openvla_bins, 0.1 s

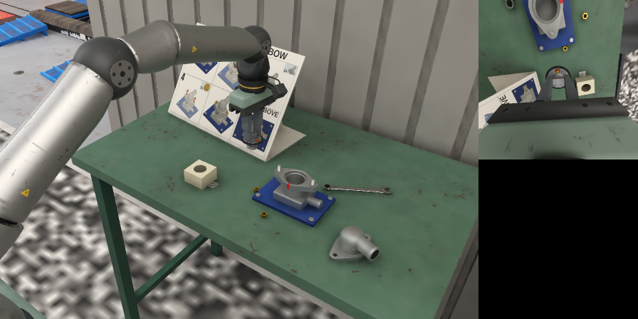R 32 -65 1076, 1 82 57, -71 41 -58, 23. Base. Camera 704, 0 -82 -57

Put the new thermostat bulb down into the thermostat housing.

134 130 123 128 154 145 37 128 128 128
